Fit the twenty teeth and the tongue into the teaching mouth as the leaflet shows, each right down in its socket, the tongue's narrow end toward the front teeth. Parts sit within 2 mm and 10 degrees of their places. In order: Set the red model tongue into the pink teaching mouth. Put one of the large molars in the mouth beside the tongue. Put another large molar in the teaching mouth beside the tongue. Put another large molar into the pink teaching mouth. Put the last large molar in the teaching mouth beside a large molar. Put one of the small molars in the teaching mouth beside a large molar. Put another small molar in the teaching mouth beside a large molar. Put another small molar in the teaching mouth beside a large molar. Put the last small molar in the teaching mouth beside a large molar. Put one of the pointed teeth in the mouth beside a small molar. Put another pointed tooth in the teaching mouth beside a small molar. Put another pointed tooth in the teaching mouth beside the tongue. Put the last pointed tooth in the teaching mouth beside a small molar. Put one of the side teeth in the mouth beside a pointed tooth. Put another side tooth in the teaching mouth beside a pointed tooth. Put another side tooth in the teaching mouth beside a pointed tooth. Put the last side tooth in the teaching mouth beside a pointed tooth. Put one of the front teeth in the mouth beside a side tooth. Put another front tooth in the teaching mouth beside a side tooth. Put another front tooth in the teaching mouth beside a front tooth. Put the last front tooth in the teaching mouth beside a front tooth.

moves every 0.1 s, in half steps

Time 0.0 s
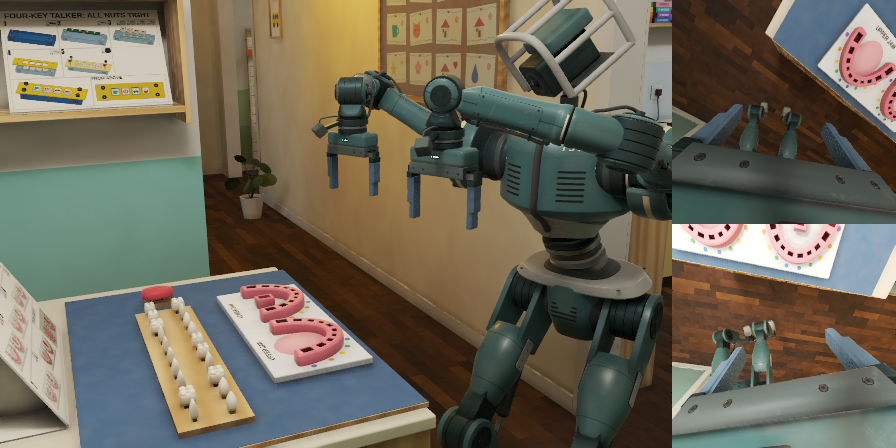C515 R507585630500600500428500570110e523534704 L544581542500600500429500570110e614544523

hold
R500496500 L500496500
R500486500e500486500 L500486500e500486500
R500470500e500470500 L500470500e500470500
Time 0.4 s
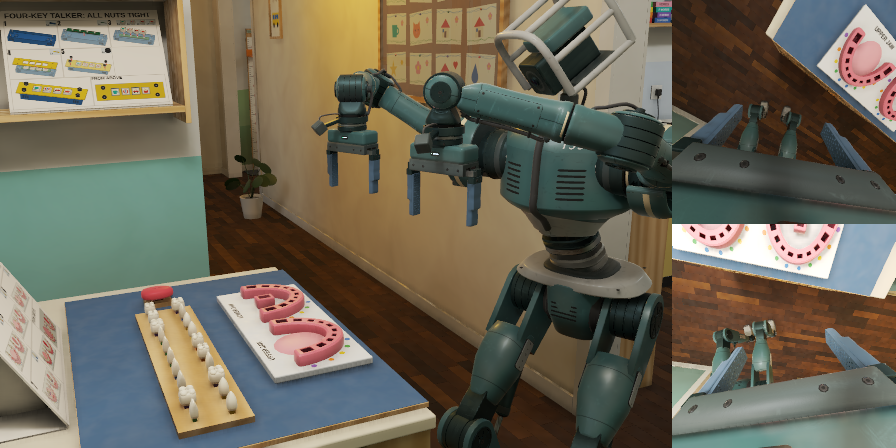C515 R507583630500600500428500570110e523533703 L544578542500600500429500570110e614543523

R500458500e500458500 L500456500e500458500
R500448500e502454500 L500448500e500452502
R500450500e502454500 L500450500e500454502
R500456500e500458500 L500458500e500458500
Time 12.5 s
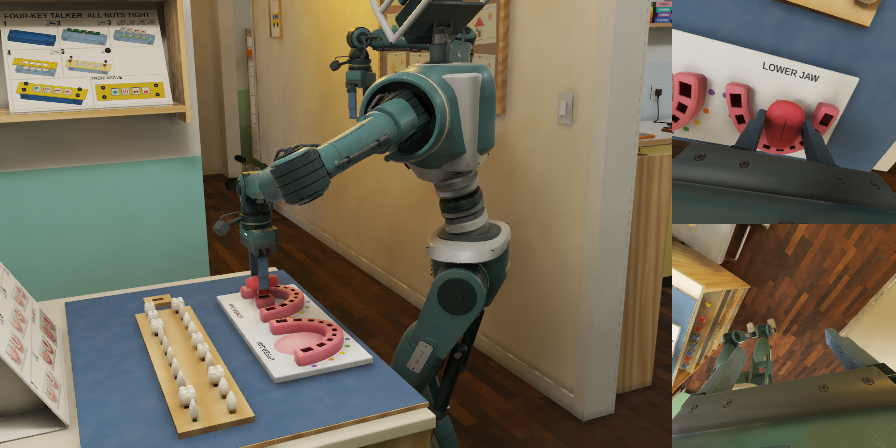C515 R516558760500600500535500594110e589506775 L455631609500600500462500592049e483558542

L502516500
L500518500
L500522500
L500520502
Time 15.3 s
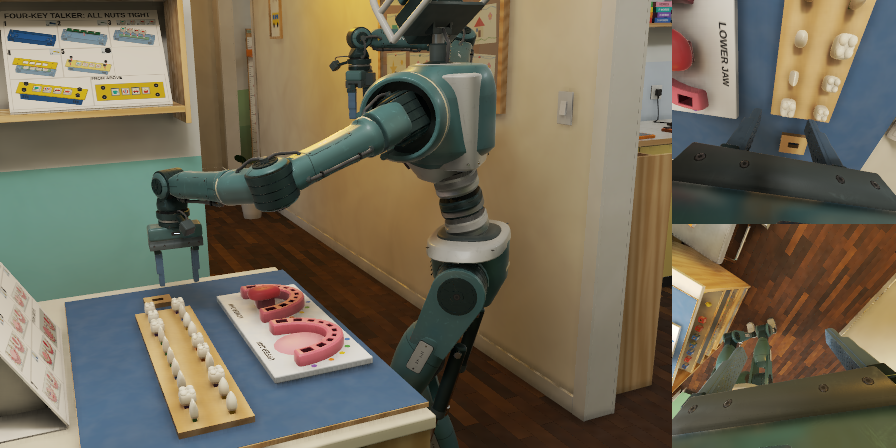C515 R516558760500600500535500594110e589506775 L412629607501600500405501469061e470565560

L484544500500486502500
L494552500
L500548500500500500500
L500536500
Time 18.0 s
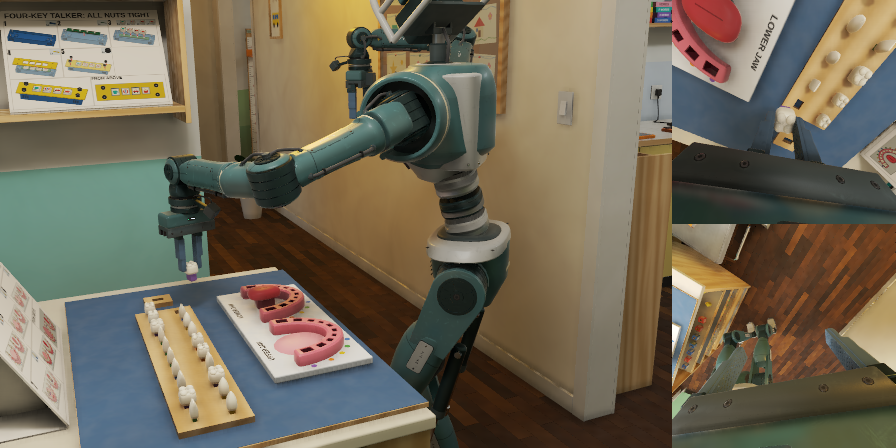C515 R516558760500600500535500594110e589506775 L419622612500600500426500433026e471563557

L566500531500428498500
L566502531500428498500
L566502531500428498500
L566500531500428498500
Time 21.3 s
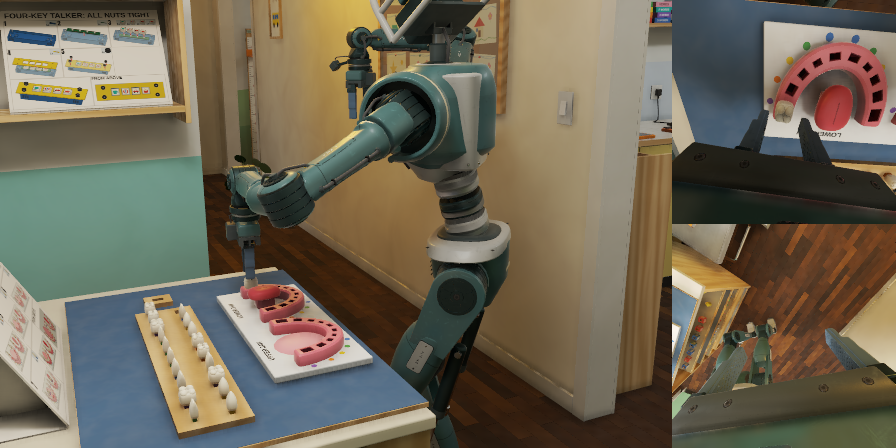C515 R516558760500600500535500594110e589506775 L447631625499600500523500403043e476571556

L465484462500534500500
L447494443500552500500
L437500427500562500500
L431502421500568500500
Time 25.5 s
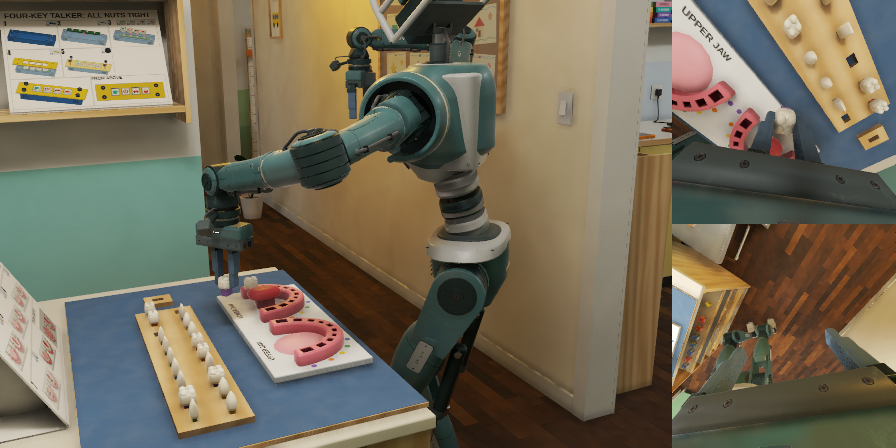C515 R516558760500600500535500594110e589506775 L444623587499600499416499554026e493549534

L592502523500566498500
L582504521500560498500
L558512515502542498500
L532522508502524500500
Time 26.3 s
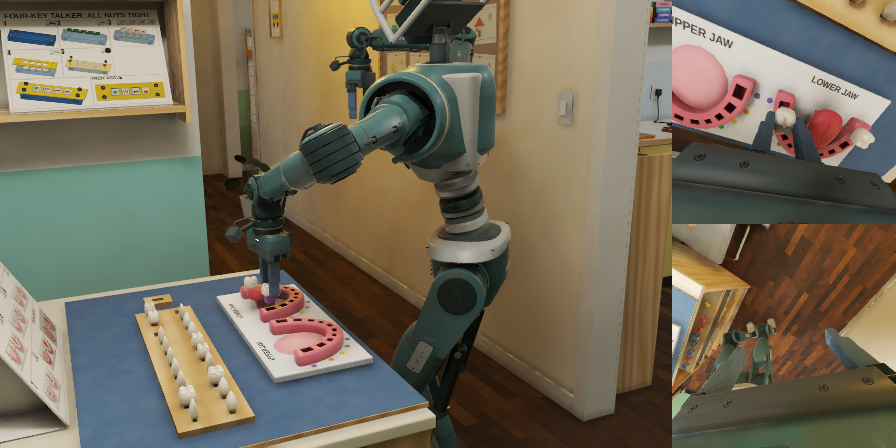C515 R516558760500600500535500594110e589506775 L463630592500600500450500586026e497547531

hold
hold
hold
L500506500
L500512500500498500500
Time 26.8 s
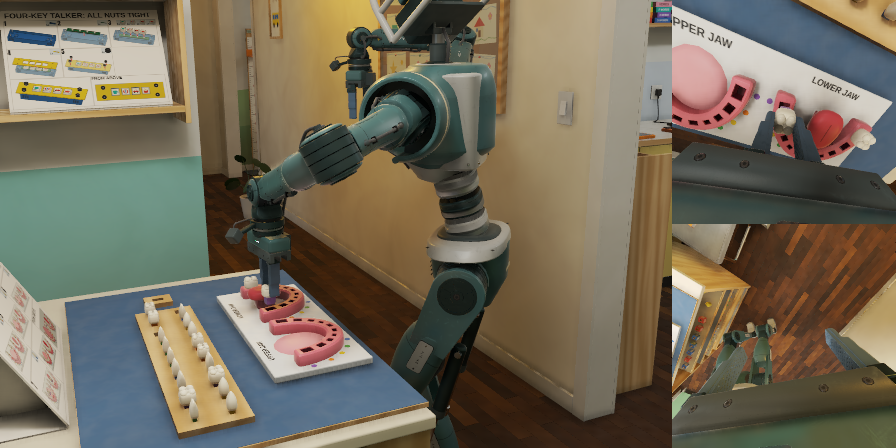C515 R516558760500600500535500594110e589506775 L463631592500600500449500586026e497547532

L502516500
L502518500
L500522500
L500524500
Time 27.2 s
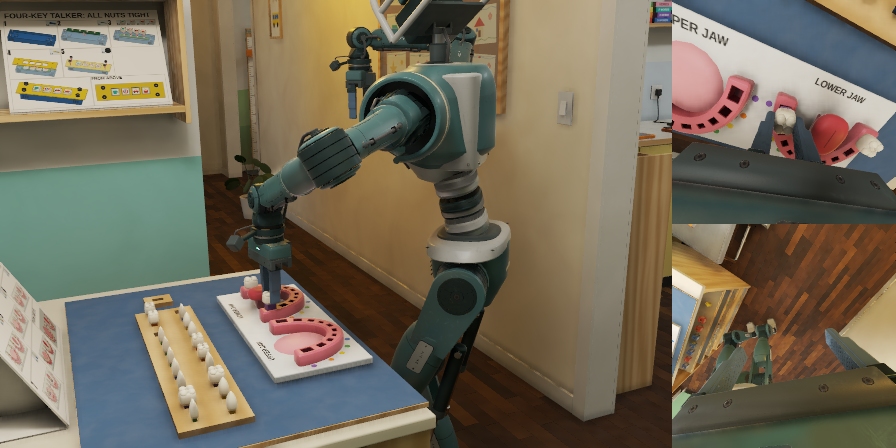C515 R516558760500600500535500594110e589506775 L463635592500600500449500586026e496549532

L500520500
L500514500
L500508500
hold
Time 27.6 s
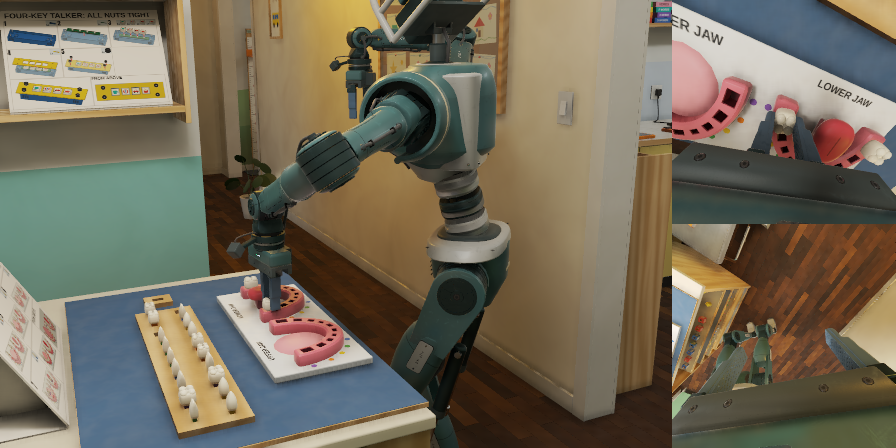C515 R516558760500600500535500594110e589506775 L463638592500600500449500586026e495550533

hold
L500502500500500500517
L500496500
L500476500
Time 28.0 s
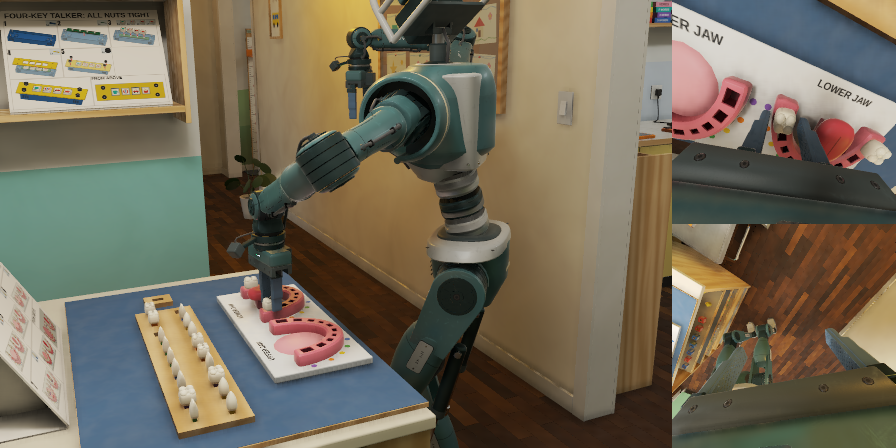C515 R516558760500600500535500594110e589506775 L463637592500600500449500586043e495550533

L500456498
L498456488500494500500
L492466474500484500500
L483482444500468498500
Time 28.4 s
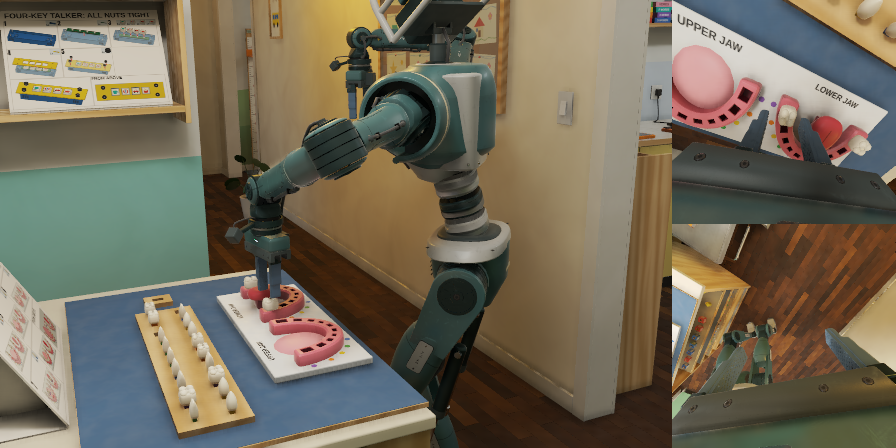C515 R516558760500600500535500594110e589506775 L462629588500600500442500581043e499545530

L477494414500450498500
L473500394500438500500
L468502386500432500500e544462483
L466500382500430500500
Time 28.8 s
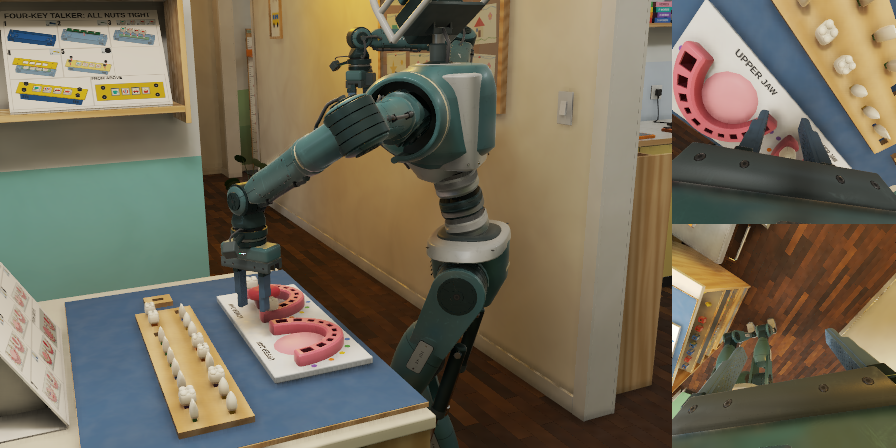C515 R516558760500600500535500594110e589506775 L456628565500600500411500546043e507535527

L466500382500430500500
L468502380500432500500
L466500382500432500500
L466500384500432500500
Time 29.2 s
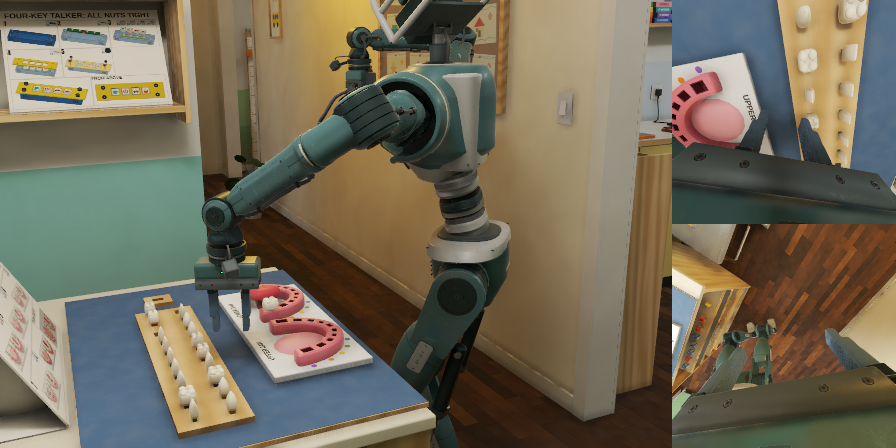C515 R516558760500600500535500594110e589506775 L449628539500600500400500495043e511532526

L471506392500436500500
L477518416500450500500
L485530444498468500500
L492544472498484500500
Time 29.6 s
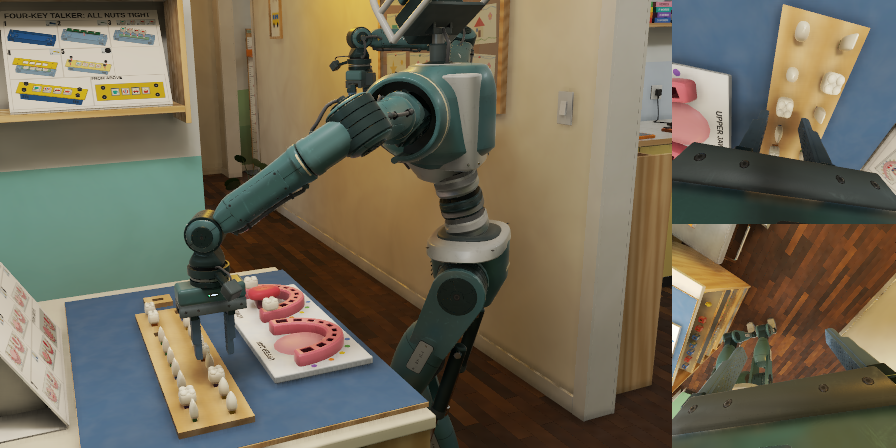C515 R516558760500600500535500594110e589506775 L445633523500600500407500463043e508535527

L496552492
L500548500
L500536500
L500522500
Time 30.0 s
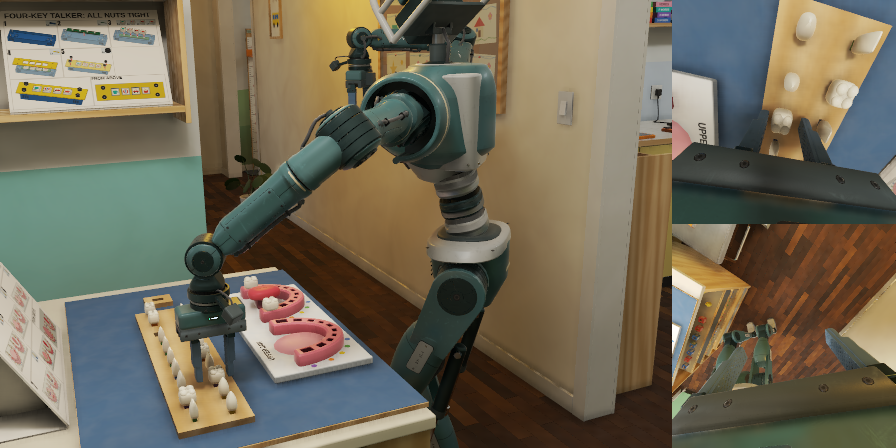C515 R516558760500600500535500594110e589506775 L445642522500600500407500462043e504540528

L500510500500500500500
hold
hold
hold
L504500502500500500494
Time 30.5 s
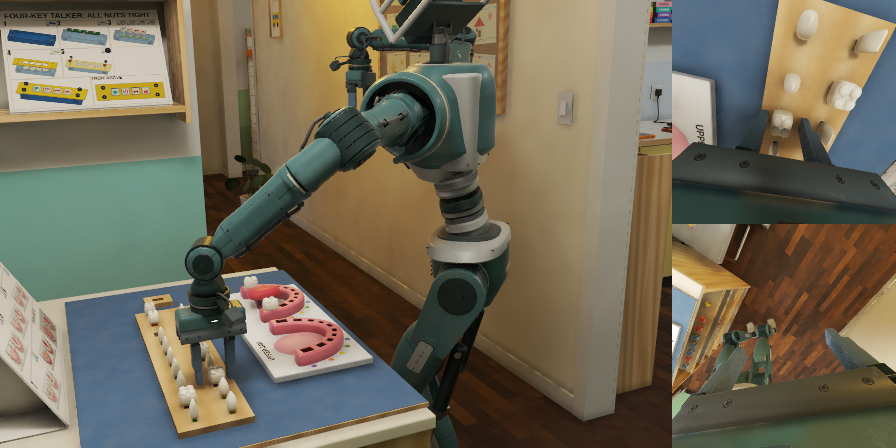C515 R516558760500600500535500594110e589506775 L445643522500600500407500462042e503541528

L506500502
hold
hold
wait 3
L500500500500500500485
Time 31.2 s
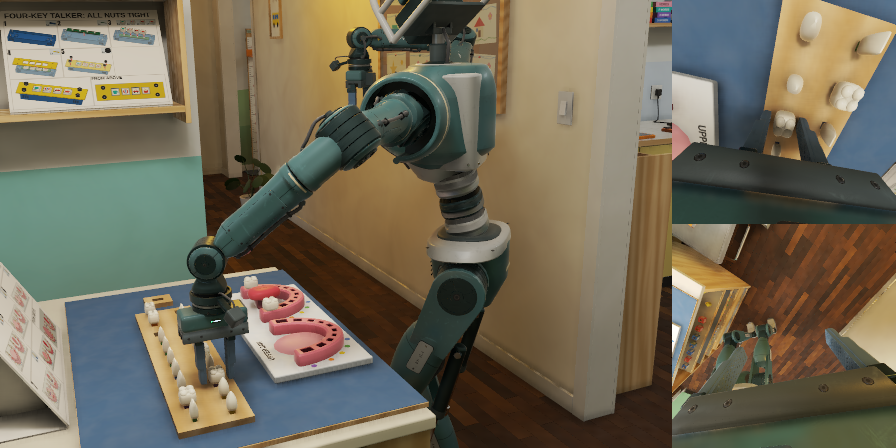C515 R516558760500600500535500594110e589506775 L446643523500600500407500462037e504540528

hold
hold
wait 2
L500500500500500500494
L500496500
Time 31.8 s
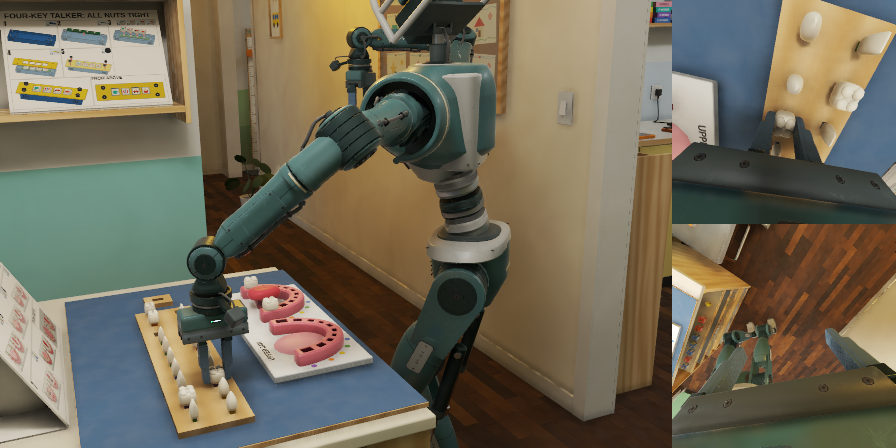C515 R516558760500600500535500594110e589506775 L446643523500600500407500462026e504540528

L500488500
L500466500
L500438500
L506424502500506500500
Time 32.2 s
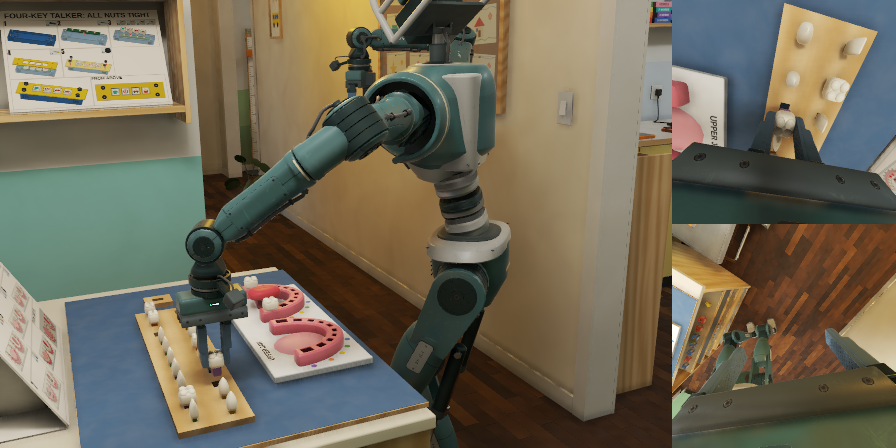C515 R516558760500600500535500594110e589506775 L446633523500600500407500463026e507536527

L514426506500516500500
L528444514500532500500e542468491
L546472521500550500500
L558492527500562500500
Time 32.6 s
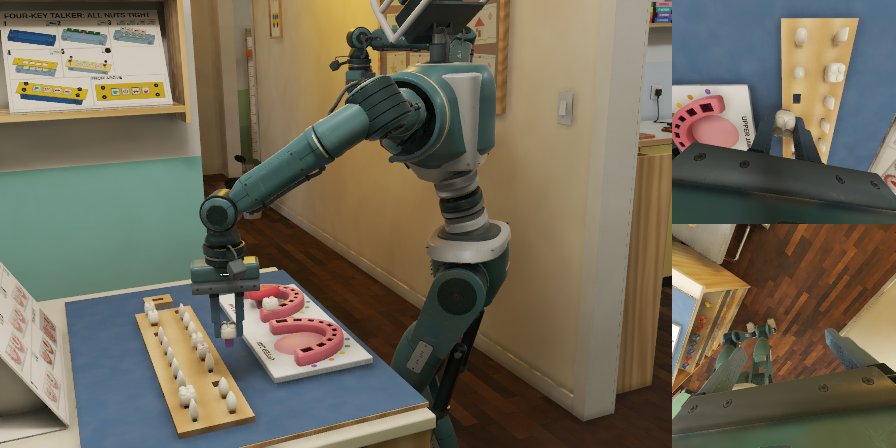C515 R516558760500600500535500594110e589506775 L452624526500600500401500485026e516529526

L564498529500568500500
L564500531500570500500
L564500531500570500500
L566500531500570498500
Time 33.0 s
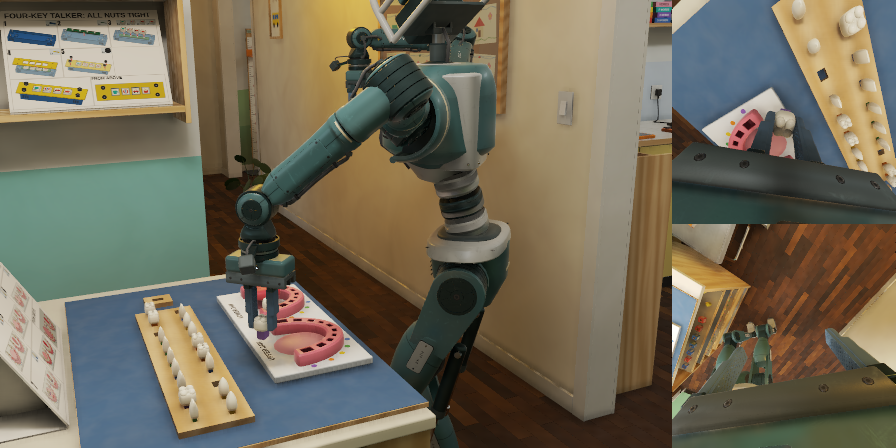C515 R516558760500600500535500594110e589506775 L466623532499600500407500536026e524521526

L566500529500570500500
L562502529500568500500e534476506
L558502527500564500500e532482506
L544506521500550500500
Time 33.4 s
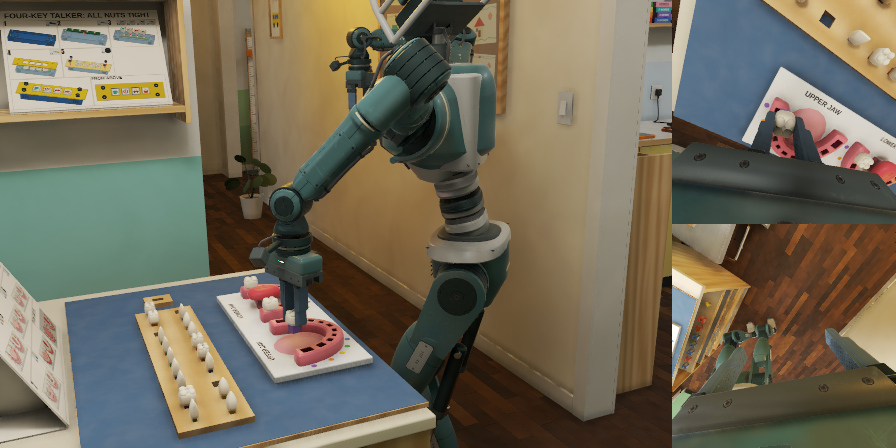C515 R516558760500600500535500594110e589506775 L480624539499600500440500580026e531515527

L528514514502532500500
L514526508502516498500
L504532504
L500526500
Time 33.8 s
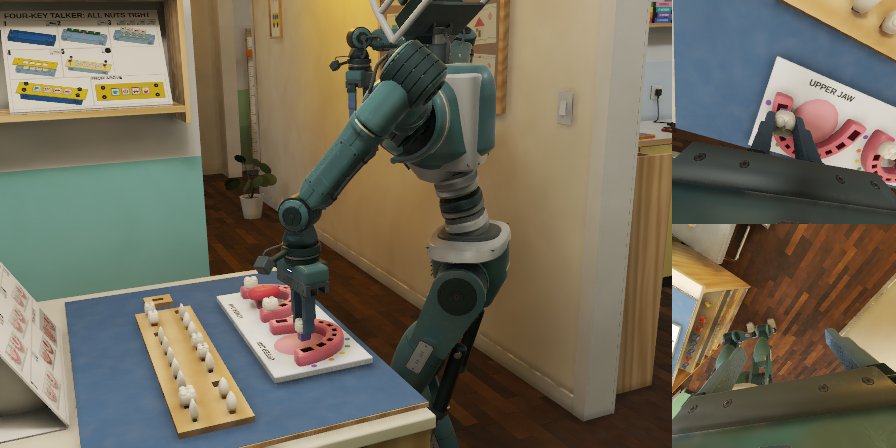C515 R516558760500600500535500594110e589506775 L483629541500600501449500586026e530516527

L500514500
L500506500
L500502500
hold
hold
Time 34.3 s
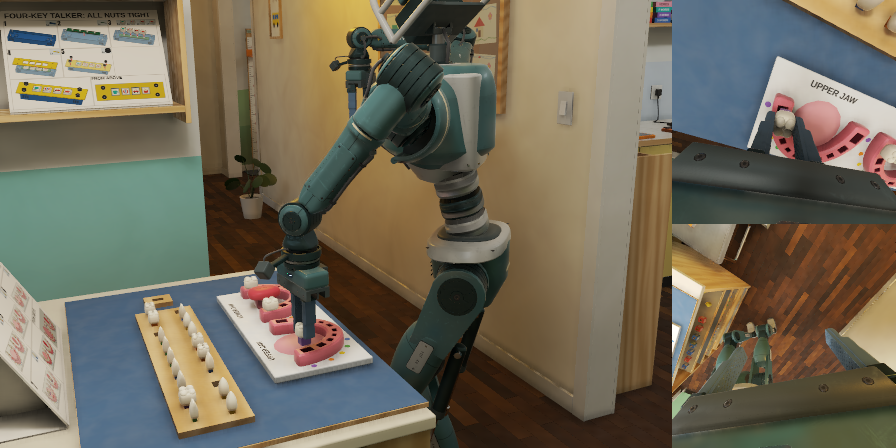C515 R516558760500600500535500594110e589506775 L483631541500600500449500586026e528517527

L504504500
L506512500
L504516500
L502518500
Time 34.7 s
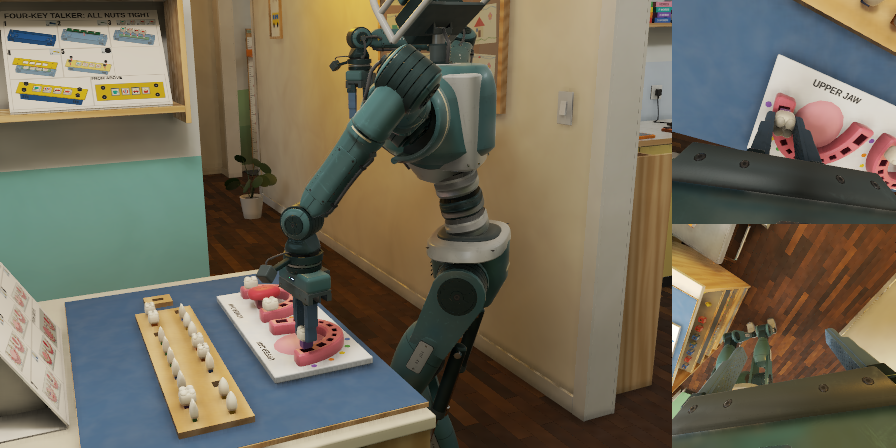C515 R516558760500600500535500594110e589506775 L484633541500600501449500586026e527518527

L500520500
L500522500
L500520500
L500516500
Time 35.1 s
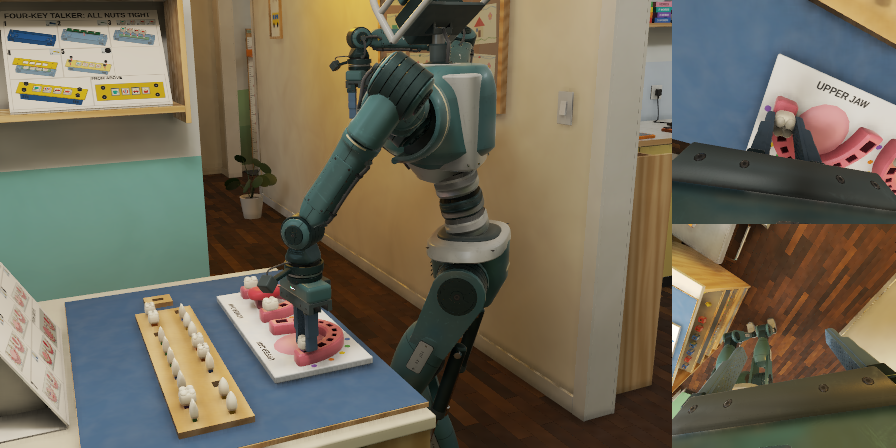C515 R516558760500600500535500594110e589506775 L484637541500600500449500586026e524520526

hold
hold
hold
L500500500500500500516
L500494500
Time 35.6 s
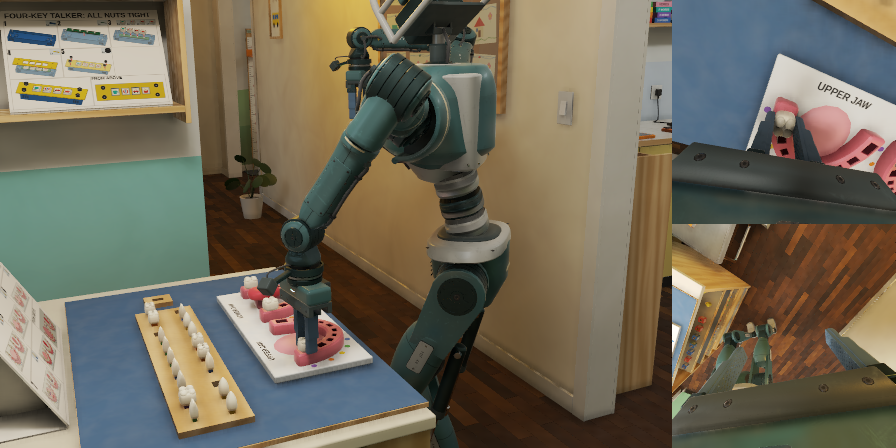C515 R516558760500600500535500594110e589506775 L484638541500600500449500586029e524521526

L500474500
L500456500
L494456494500494500500
L482466486500484500500e524492500
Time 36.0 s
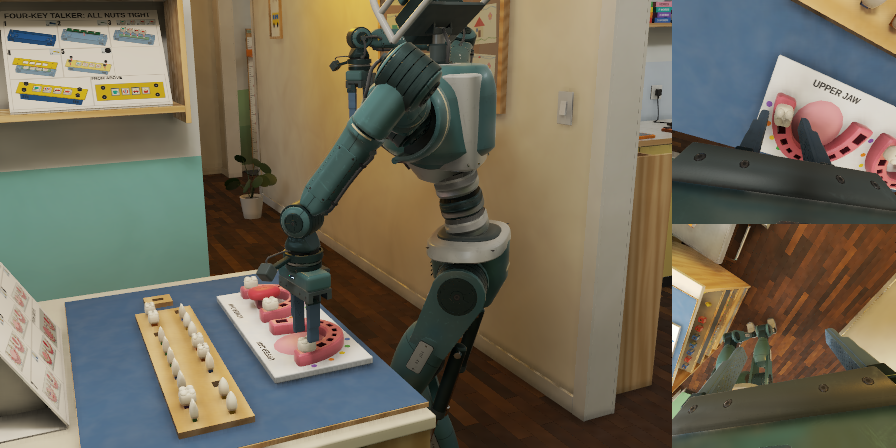C515 R516558760500600500535500594110e589506775 L484630540500600500448500585042e528517527

L460482471500468500500
L441494457500450500500
L427500447500438500500
L419500443500432500500
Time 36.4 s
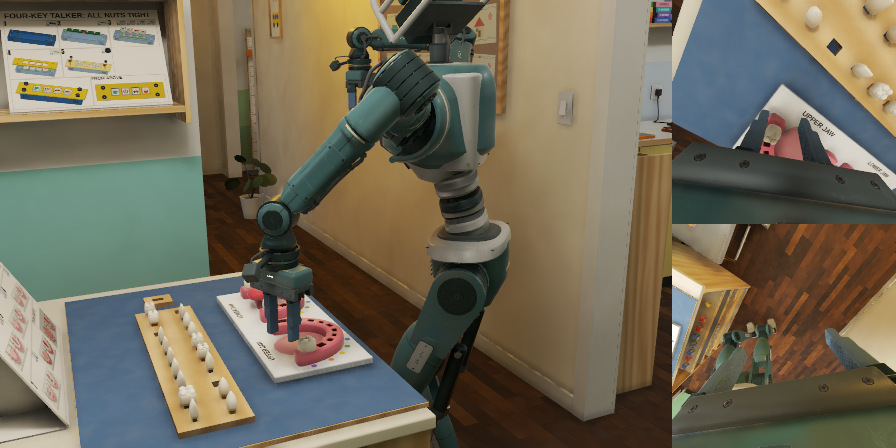C515 R516558760500600500535500594110e589506775 L472628532500600500422500563042e526521526

L417500441500430500500
L419500439500430500500
L419500439500432500500
L419500441500432500500
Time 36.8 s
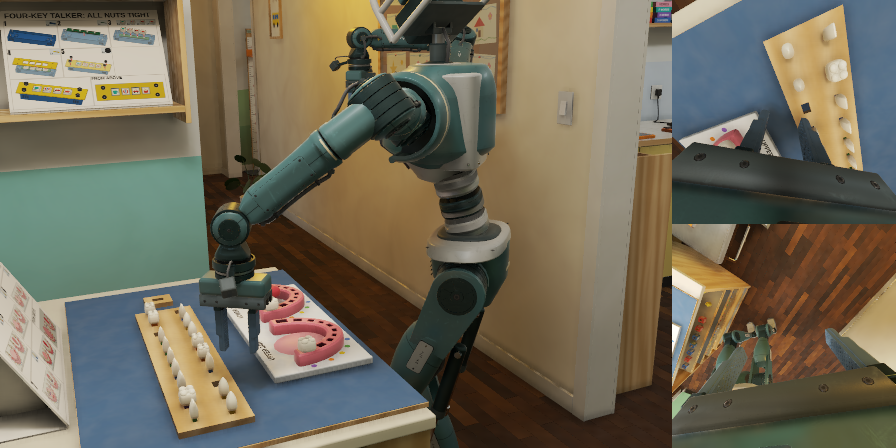C515 R516558760500600500535500594110e589506775 L455628518500600500401500515042e515529526

L419502441500432500500
L425506445500436500500
L441516457498452500500
L462530471498468500500
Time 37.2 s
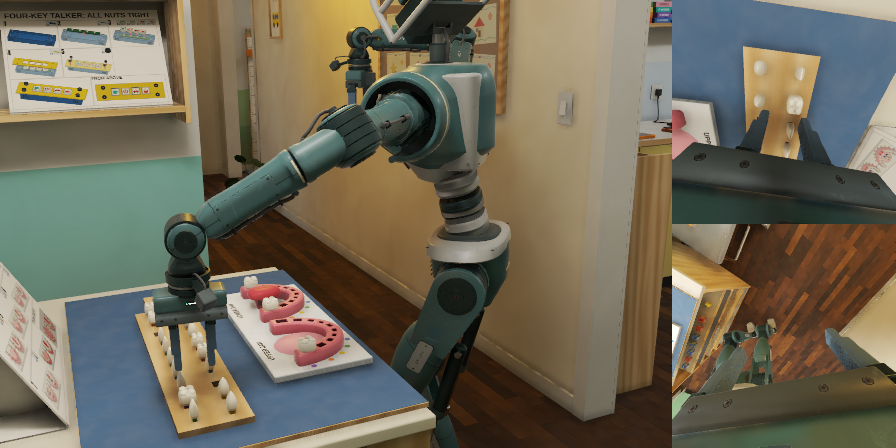C515 R516558760500600500535500594110e589506775 L440630507500600501405501470042e503541529

L480544484498482500500
L494552492
L498548498
L500538500
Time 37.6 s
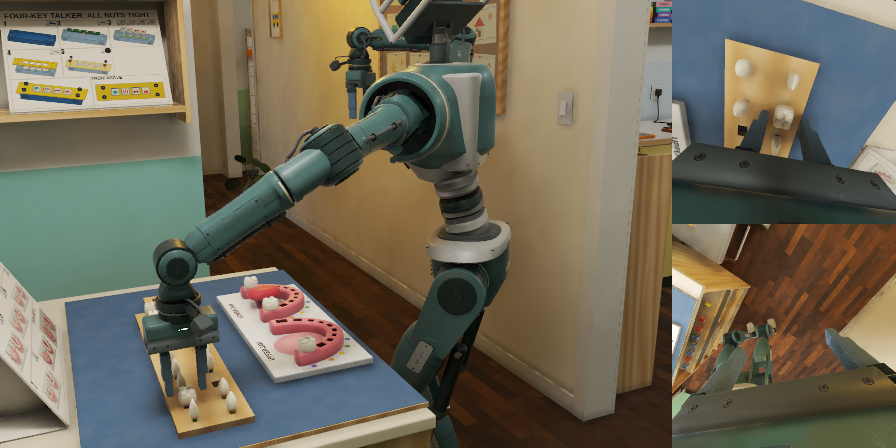C515 R516558760500600500535500594110e589506775 L437640505501600500407501462042e497548532

L500522500
L502510500
L500502498
hold
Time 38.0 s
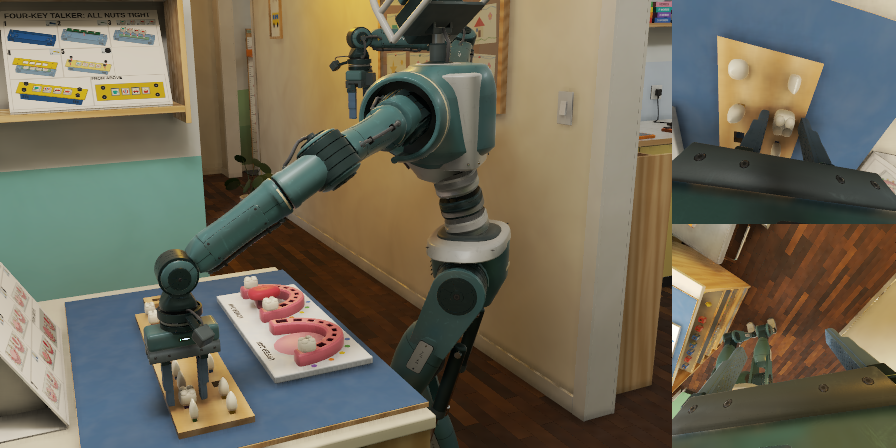C515 R516558760500600500535500594110e589506775 L437643505500600500407500462042e496550532

hold
hold
L500500500500500500479
hold
hold
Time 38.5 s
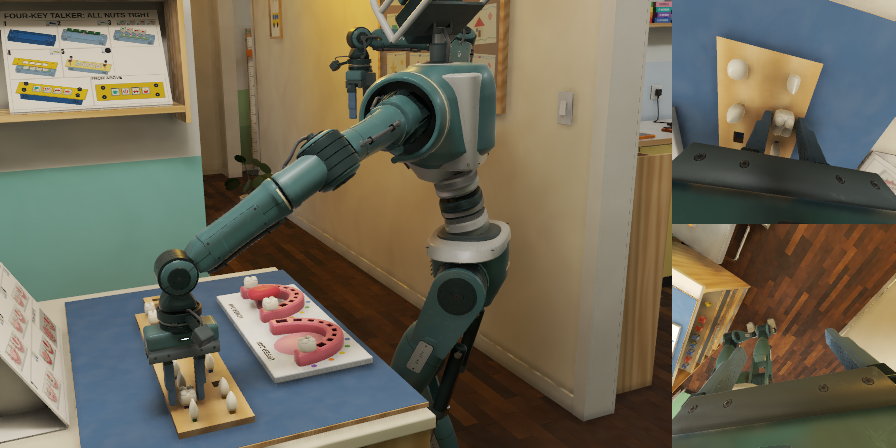C515 R516558760500600500535500594110e589506775 L437643505500600500407500462034e496550532

hold
hold
hold
L500496500500500500494
L500488500
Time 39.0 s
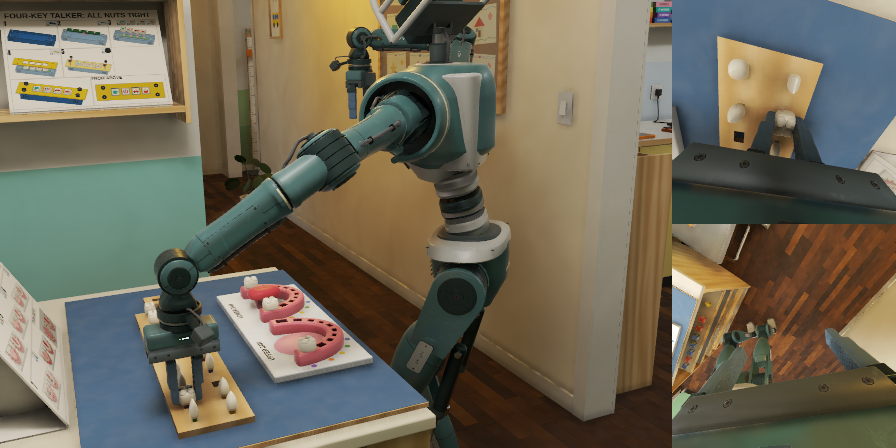C515 R516558760500600500535500594110e589506775 L437642505500600500407500462026e496550532

L500468500
L500440502
L506426510500494500500
L512428526500486500500
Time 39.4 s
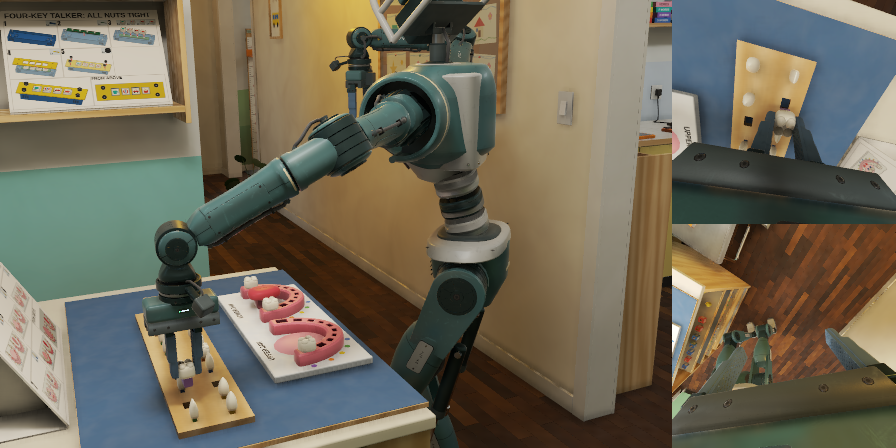C515 R516558760500600500535500594110e589506775 L437631506500600500408500461026e500543530

L525446552500470500500
L541472583502450500500e552458481
L551490607502436498500e548462487
L556498619502430498500e536464494
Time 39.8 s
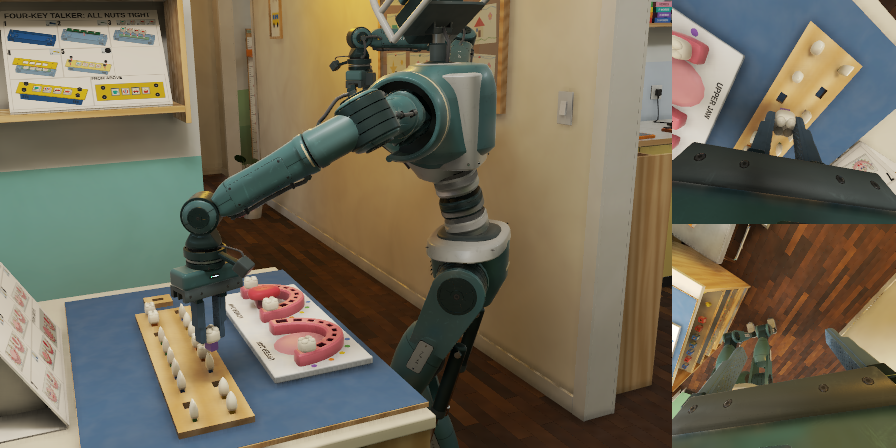C515 R516558760500600500535500594110e589506775 L446624525500600499431499428026e511534526

L560502621502430498500e530472496
L558502621502428498500
L558500621502428498500
L560500621502428498500
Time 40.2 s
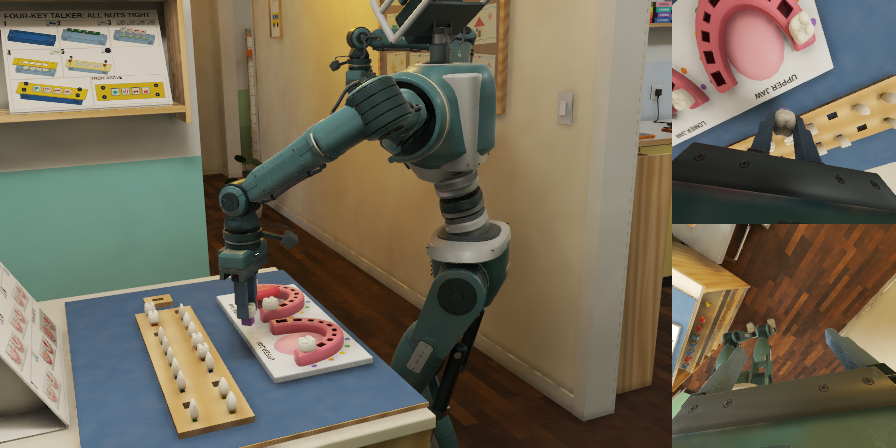C515 R516558760500600500535500594110e589506775 L458624552500600500476499403026e516529526

L556500617502430498500
L551502609502434498500
L541508585500448498500
L525516554500466500500
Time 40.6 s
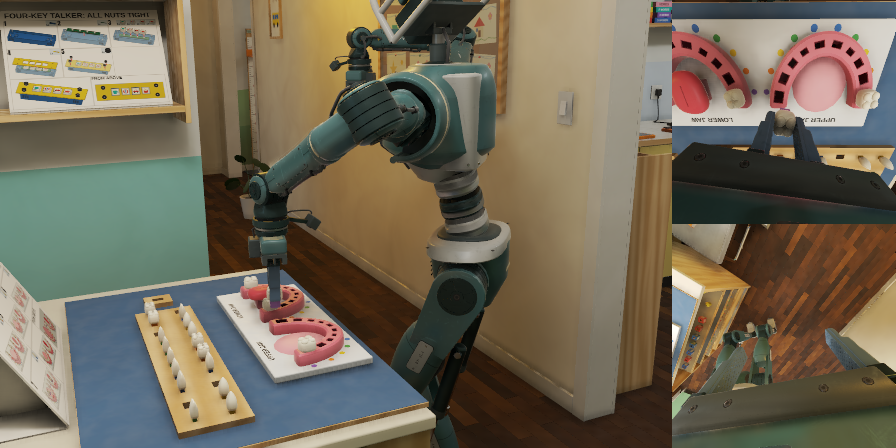C515 R516558760500600500535500594110e589506775 L467625573500600500518500402026e512531526

L512526528500482500500
L506532510
L500526500
L500514500502500500500
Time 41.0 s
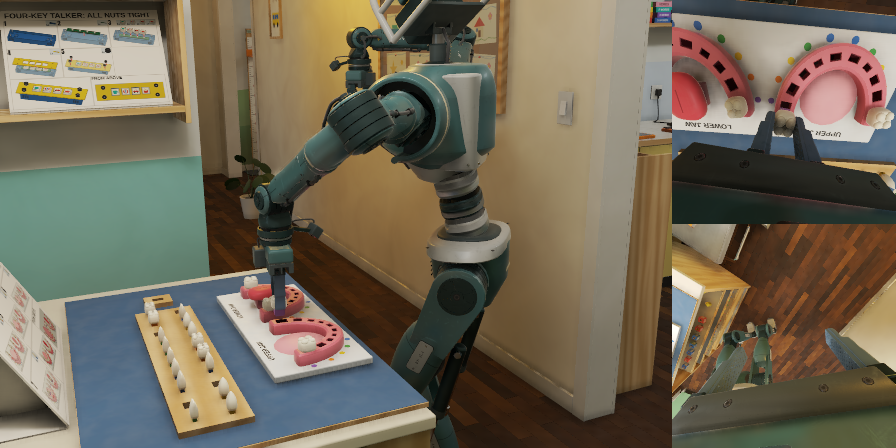C515 R516558760500600500535500594110e589506775 L468631575500600500523500403026e509534527

L500506500
hold
hold
hold
L502504500500498500500
